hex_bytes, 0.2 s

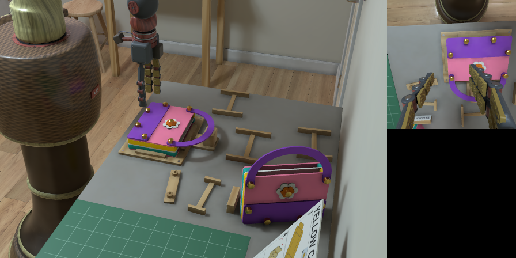R -133 753 1262, 0 100 0, 29 0 96, 70. Base. Camera 973, 0 57 82, 100 0 0

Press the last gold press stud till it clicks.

done
